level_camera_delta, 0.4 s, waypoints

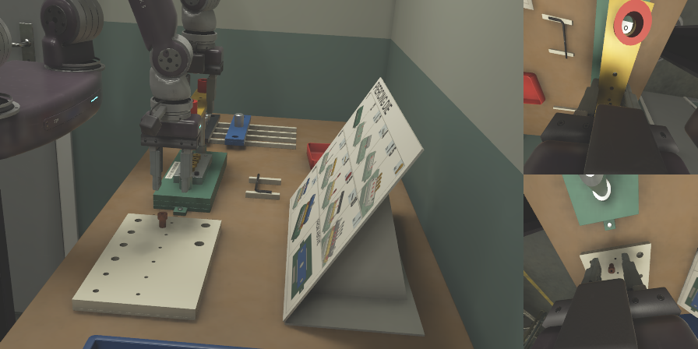R -139 398 965, -1 100 1, 100 1 -6, 40. L -117 318 1198, -1 100 1, -100 -1 6, 42. Base. Camera 482, 2 36 93, 100 -5 0

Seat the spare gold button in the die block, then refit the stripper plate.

R492509455499500500500 L497517463499500499490 B500500500
